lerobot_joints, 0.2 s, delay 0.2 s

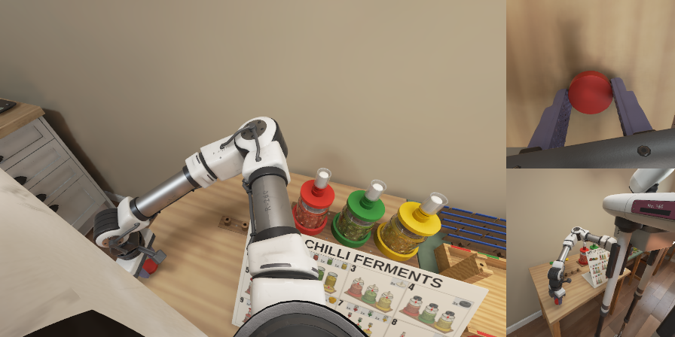R joints -29 96 -112 117 -96 68 31, 286 419 20, 1 1 -100, -91 -42 -1, 42. Torso joints 678. Base. Camera 239 41 670, 59 35 -73, 51 -86 0
{"j1.pos": -28.5, "j2.pos": 95.6, "j3.pos": -111.7, "j4.pos": 117.4, "j5.pos": -95.6, "j6.pos": 68.2, "j7.pos": 31.4, "grip.pos": 38, "t1.pos": 677.9, "forward.pos": 0.0, "left.pos": 0.0, "turn_left.pos": 0.0}

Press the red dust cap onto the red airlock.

{"j1.pos": -17.5, "j2.pos": 101.9, "j3.pos": -105.9, "j4.pos": 124.4, "j5.pos": -89.4, "j6.pos": 70.2, "j7.pos": 25.5, "grip.pos": 29, "t1.pos": 678.0, "forward.pos": -0.2, "left.pos": -0.1, "turn_left.pos": 0.0}
